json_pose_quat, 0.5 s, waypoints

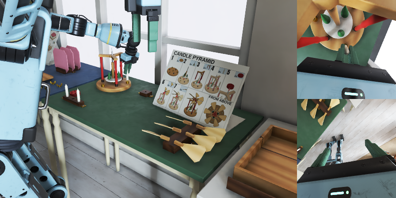R 352 -320 456, 0 0 -100, 0 -100 0, 110. L 533 510 95, -14 25 -96, 86 51 0, 13. Base. Camera 117 -992 613, 32 86 -41, 94 -34 0
{"right": {"position": [0.352, -0.320, 0.456], "rotation": [0.000, -1.000, 0.001, 0.000], "gripper": 0.110}, "left": {"position": [0.533, 0.510, 0.095], "rotation": [0.125, -0.488, -0.861, -0.073], "gripper": 0.013}, "base": [0.000, 0.000, 0.000]}

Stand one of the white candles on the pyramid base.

{"left": {"position": [0.533, 0.509, 0.090], "rotation": [0.126, -0.488, -0.861, -0.072], "gripper": 0.000}}
